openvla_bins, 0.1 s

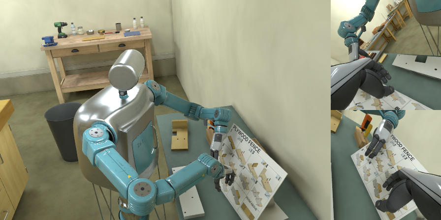R 249 323 1250, 12 86 50, 74 -41 53, 40, tips 15 19 124, 21 74 125, 4 75 125. L 241 243 1400, 7 90 43, 32 -43 84, 18, tips 15 -30 125, 24 -63 126, 7 -63 126. Base. Camera 1055, -8 -88 -47

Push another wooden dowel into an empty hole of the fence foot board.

128 128 128 128 128 128 106 128 128 128 128 128 128 128 128 128 131 123 127 129 127 127 47 128 128 128 128 128 128 128 128 128 128 128 128
